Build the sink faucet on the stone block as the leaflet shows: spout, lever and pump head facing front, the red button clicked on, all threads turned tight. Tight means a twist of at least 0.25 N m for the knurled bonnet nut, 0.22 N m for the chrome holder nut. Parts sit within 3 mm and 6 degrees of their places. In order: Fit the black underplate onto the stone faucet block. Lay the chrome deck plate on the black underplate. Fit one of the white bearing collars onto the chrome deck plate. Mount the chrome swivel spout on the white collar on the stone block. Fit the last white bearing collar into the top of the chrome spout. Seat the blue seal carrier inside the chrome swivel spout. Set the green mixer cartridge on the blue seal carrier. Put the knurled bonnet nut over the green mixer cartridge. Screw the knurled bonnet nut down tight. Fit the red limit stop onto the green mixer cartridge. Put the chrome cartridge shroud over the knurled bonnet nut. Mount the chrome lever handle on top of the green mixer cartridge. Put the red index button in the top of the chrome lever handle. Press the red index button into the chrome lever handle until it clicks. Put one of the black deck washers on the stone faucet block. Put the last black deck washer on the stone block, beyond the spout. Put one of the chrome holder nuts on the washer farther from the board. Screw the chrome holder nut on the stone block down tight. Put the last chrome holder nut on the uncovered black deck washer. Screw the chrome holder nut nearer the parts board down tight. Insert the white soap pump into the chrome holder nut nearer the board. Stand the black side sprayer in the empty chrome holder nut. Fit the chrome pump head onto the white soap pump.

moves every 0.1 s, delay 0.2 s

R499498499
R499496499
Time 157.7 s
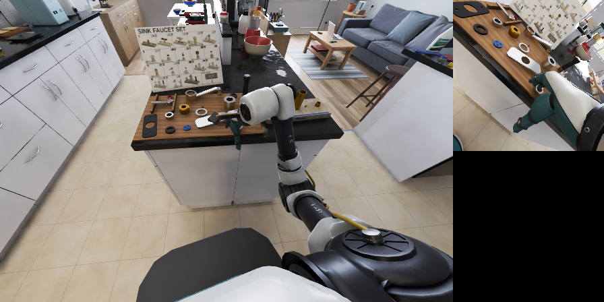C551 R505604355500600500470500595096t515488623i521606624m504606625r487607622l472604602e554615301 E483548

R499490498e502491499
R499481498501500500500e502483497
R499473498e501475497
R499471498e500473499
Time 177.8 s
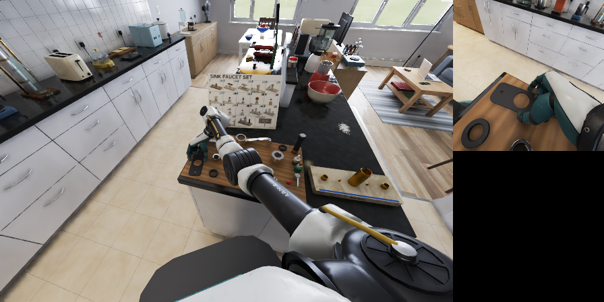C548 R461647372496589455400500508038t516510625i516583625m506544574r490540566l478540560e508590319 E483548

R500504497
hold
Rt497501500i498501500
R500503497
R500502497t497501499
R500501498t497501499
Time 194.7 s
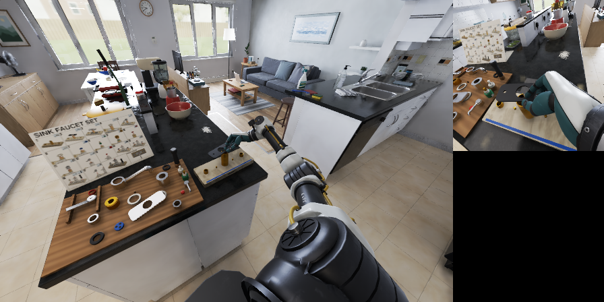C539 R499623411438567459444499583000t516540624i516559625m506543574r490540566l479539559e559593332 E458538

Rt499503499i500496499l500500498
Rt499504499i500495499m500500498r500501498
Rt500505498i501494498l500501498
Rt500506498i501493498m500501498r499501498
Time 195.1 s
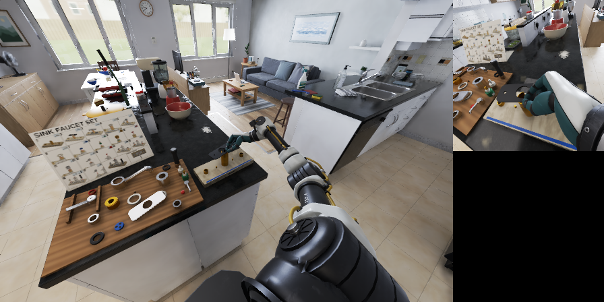C539 R500623410438567459444499583000t516542623i517554624m506543570r490540562l479539557e561592331 E458538

Rt500507497i501493497m500501498
R500499498t500508497i501492496r500501498l500500499
R500497498t500509497i501491496m500500498l500500498
R498497498t500510496i502490495m500500498r500501498
R497497498i502490496m500500497r500501498l500501498
R495498498t500505498i501494498r499501498
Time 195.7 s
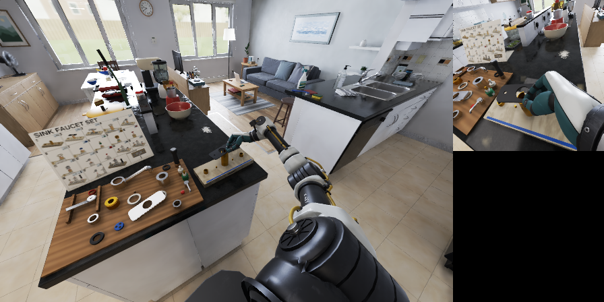C539 R500623410438567458444499583000t516543623i517553624m506544567r490542559l478540553e561592331 E458538

R495498499t500506498i501493498m500500498r500501498l500501499
R495499499t500508497i501490497l500501499
R496499499t501511496i502488495r500500499
R498500498t501514495i503486494m500500499
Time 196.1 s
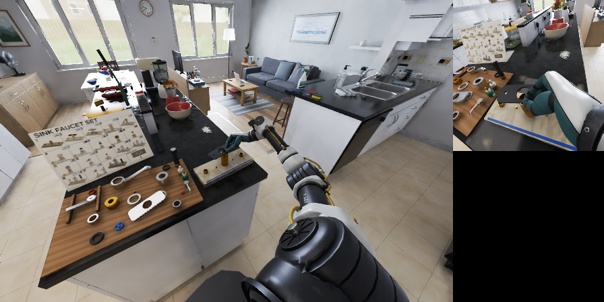C539 R498622410438567458444499583000t516543623i517553624m507545564r490543557l478542552e560593331 E458538

R499501498t501515494i503485493
Rt501514494i502486494m500501499r500500499
R499501498t499505498i499495498m500501498r500501498l500501498
Rt499498500i499501500l500500499
Rt499503499i501496499m500499502r500499502l501499501
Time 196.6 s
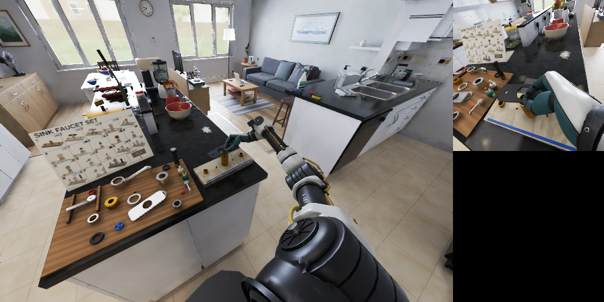C539 R498623410438567459444499583000t517543623i517553624m507545562r490543556l478542551e559593332 E458538

Rt500510496i502488495m500499503l501498503
R499500498t500515494i502483493r500499502l501499502
R499499498m500501500
R499498498m500500499r500501499l500501499
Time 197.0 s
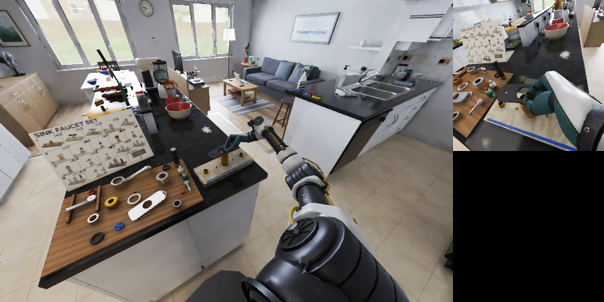C539 R498623410438567459444499583000t517543623i517553624m507545564r490542557l478541552e559593332 E458538

R499497498i503485493m500500499
R499496499t501515494
Rt501514494r500500499
Ri503486494
Rt501515494i503485493
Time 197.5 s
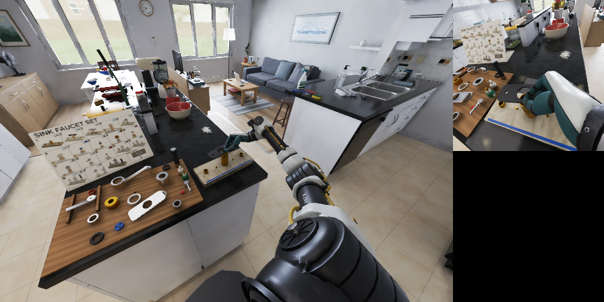C539 R498622410438567458444499583000t516543623i517552624m507545563r490543557l478542551e560593331 E458538

Rt499500502i499499501m499499511r500497510l501497509
hold
R499498497t499490501i496507500m500500506r500499505l500499505
R498498496m500500503r500500502l500500502
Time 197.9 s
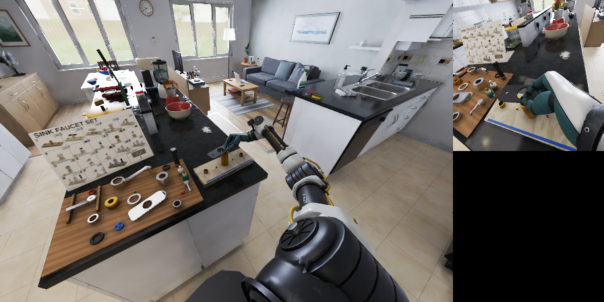C539 R498622410438567458444499583000t516543623i520553625m506544565r490542558l478541553e560593331 E458538

R497498495i499506500r500500501
R497498495
R498499496
R499500497
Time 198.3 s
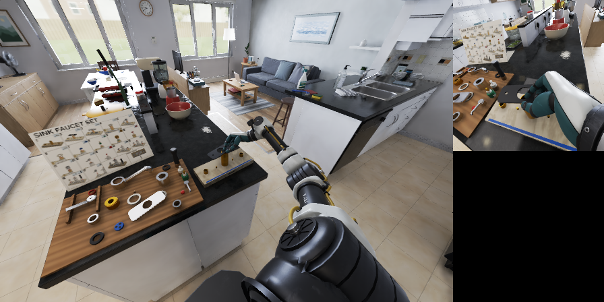C539 R497622409438567458443499583002t515534624i516559625m506543574r490540565l479539559e560593331 E458538

R499501498
R499502498
R499501498
R500500498
